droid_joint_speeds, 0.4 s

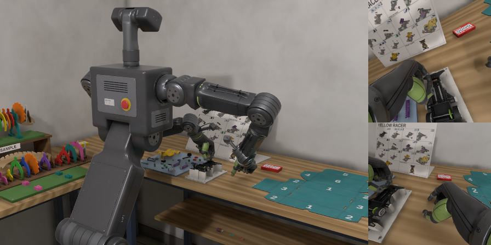R joints 10 87 -66 119 -63 -19 172, 344 -294 42, 20 56 -80, 98 -14 14, 17, tips 15 24 124, 15 69 125, 6 44 75, -10 40 66, -22 39 60. L joints 34 -2 -72 97 0 -94 82, 381 -135 48, -3 -18 -98, -100 -8 5, 0, tips 17 -38 106, 19 -52 108, 7 -45 63, -10 -43 56, -22 -42 51. Torso joints 456. Base. Camera -1182 -1092 664, 80 56 -23, 57 -82 0

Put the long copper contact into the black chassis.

[0.00, 0.00, 0.00, 0.00, 0.00, 0.00, 0.00, 0.82, 0.000, 0.000, 0.000, 0.000, 0.000, 0.000, 0.000, 0.000, 0.000, 0.000, 0.000, 0.000, 0.000, 0.000, 0.000, 0.11, 0.04, -0.13, -0.02, 0.11, 0.03, 0.14, 1.00, 0.000, 0.000, 0.000, 0.000, 0.000, 0.000, 0.000, 0.000, 0.000, 0.000, 0.000, 0.000, 0.000, 0.000, 0.000, -0.001, 0.000, 0.000, 0.000]
